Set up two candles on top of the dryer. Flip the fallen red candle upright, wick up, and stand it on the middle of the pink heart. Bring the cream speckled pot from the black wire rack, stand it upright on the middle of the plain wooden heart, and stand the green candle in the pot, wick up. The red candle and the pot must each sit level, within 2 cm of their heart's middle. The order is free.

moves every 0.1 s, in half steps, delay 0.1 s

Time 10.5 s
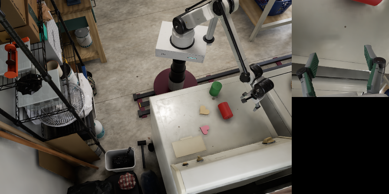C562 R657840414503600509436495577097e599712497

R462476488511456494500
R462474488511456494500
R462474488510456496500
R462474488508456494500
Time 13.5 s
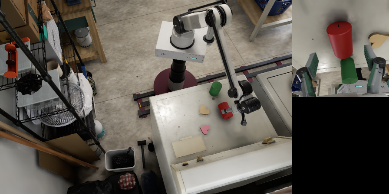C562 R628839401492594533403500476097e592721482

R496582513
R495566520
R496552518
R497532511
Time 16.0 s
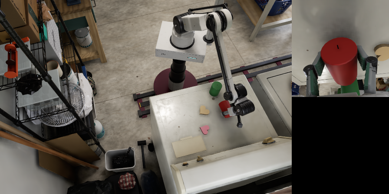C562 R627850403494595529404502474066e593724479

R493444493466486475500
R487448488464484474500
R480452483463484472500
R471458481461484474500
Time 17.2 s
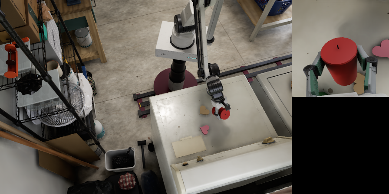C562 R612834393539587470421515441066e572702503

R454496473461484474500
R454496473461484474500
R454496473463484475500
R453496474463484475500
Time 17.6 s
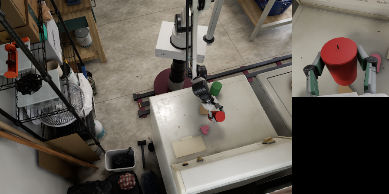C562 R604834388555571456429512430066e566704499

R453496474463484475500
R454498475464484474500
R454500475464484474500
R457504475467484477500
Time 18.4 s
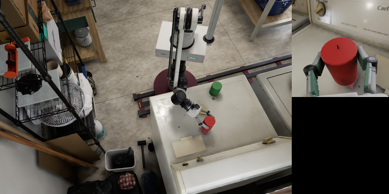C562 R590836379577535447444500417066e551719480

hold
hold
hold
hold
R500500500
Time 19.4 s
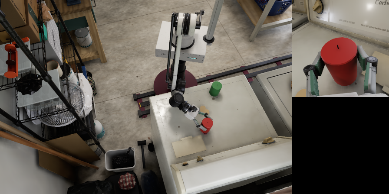C562 R588840379578534447444500417066e549724475

R500510500
R499510501
R499510501
R499510501
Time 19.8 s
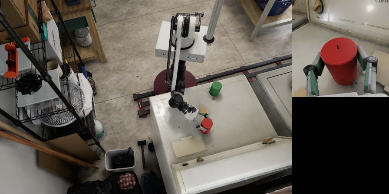C562 R588842379579532447444501417066e549726473

R500510500
R500498500
hold
hold
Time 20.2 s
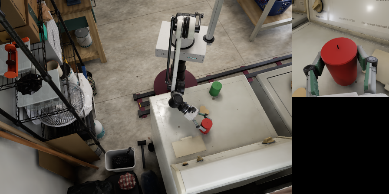C562 R588843379578532447444501417066e549727472

hold
hold
hold
R500500500500500500526
hold
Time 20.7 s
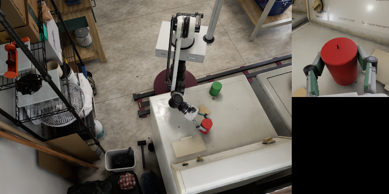C562 R588843379578532447444501417066e548727472

hold
hold
hold
hold
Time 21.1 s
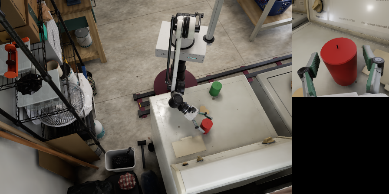C562 R588843379578532447444501417092e548727472

hold
R494482503
R487454507
R480422515500500503500
R478398517500502508500
R478388515502506518500
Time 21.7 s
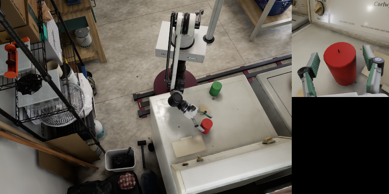C562 R586837380578533447444501417092e548722477

R480382512505510530500
R465394519508512538500
R440412531509514542500
R408436544511514544500
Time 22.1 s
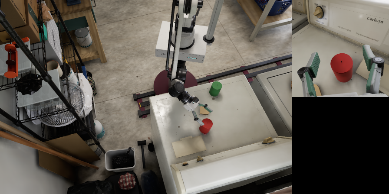C562 R582818382570546445441494419092e552704499

R389454552511516544500
R382466556514516544500
R377472559514516544500
R374476562516516544500
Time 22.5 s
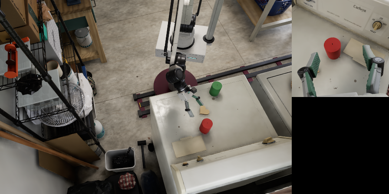C562 R565808390551565444437484424092e554694520

R373478563516516544500
R373480563516518541500
R370480563518518539500
R370482563518518536500
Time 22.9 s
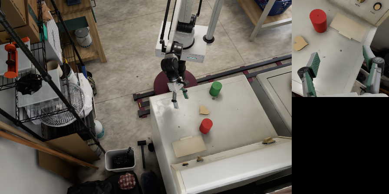C562 R543804401527580447436475428092e556690536

R370480563519516535500
R370480563518516534500
R371480565518518531500
R371480565518518528500
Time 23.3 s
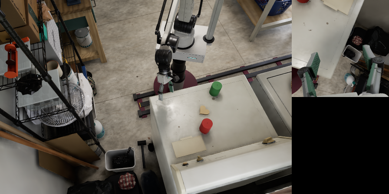C562 R521800412505589455435469431092e557688545

R371480565516518527500
R371480562516518524500
R371478562515518522500
R373478563512518517500
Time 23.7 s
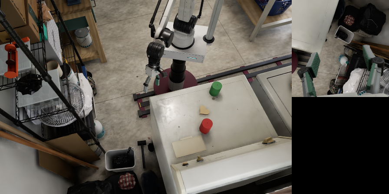C562 R499796423487592464433465435092e558688549

R373480563509516511500
R373480563504516504500
R373480563501518501500
R374478562501518501500
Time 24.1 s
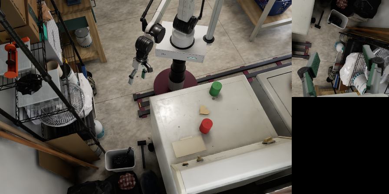C562 R474792436477593471429464440092e556688549

R374478562501518501500
R374478562501516501500
R374480562499516501500
R374478565500518503500
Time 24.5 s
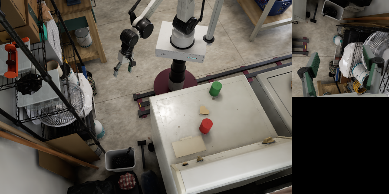C562 R455788445475593473424464446092e553688548

R374478565500518506500
R374478562502518507500
R374478562500516508500
R371478559500516508500
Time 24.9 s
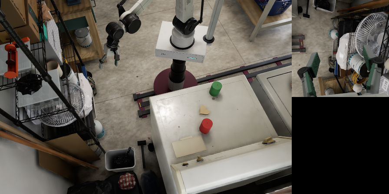C562 R433784456471592476419462455092e547689545

R368480554500516508500
R367482546500518508500
R364484538502518510500
R362486528503518508500
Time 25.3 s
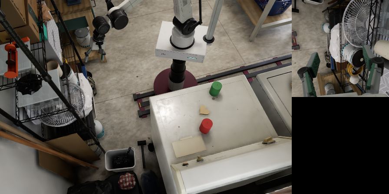C562 R411781466465591479417459462092e538691542

R359488520503516508500
R359492508502516507500
R360496499500516508500
R370498488500514508500
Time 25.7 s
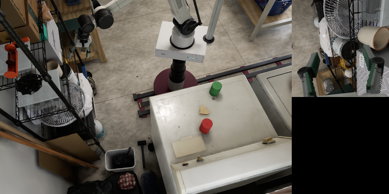C562 R387778470459590484415456470092e523696537

R379500481
R399502478
R418502479
R444502483
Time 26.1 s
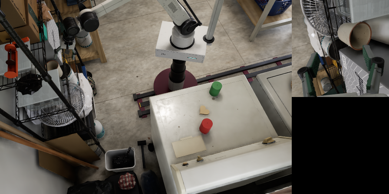C562 R365778468456589487415454475092e507705530

R471502489
R490500496
hold
hold
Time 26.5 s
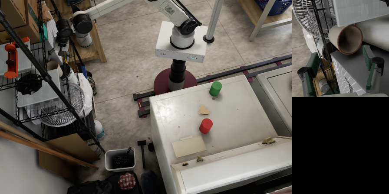C562 R358778465455588487415453475092e501710528

R499504499500500500460
R493514496501500499500
R484530493501500496500
R479548491504500490500
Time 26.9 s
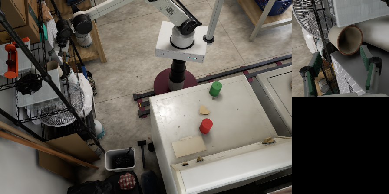C562 R357780465456589487415454475071e500711527

R479562491504502487500
R484564493505502486500
R491562497504502487500
R496552499504500490500
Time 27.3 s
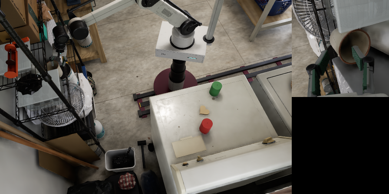C562 R354791464463592490411461475052e492718524

R497542500501500493500
R499526499
hold
hold
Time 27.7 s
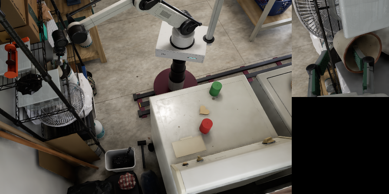C562 R354796464465593490410464474052e490720523

hold
R500500500500500500460
R500500500500500500460
R500500500500500500460
R500500500500500500460
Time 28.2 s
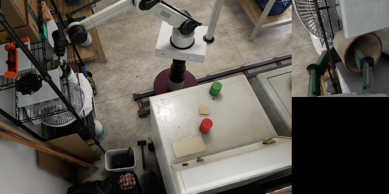C562 R354796464466593490410464474046e490720523

R500500500500500500466
hold
hold
hold
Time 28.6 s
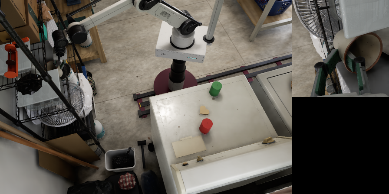C562 R354796464466593490410464475007e490720523

hold
hold
R503486503
R506474506
R513460510
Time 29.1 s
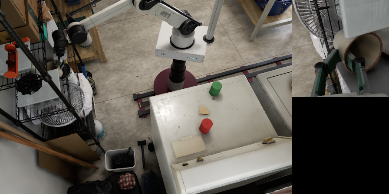C562 R354796464466593490410464474006e490720523

R521458512
R537462516
R556472520
R573482523
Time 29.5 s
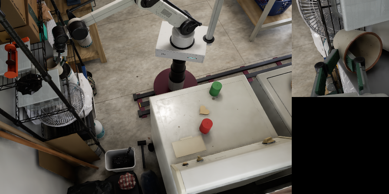C562 R358789466466593490410464474006e496714526

R585492524
R594498526
R604502528
R615506525
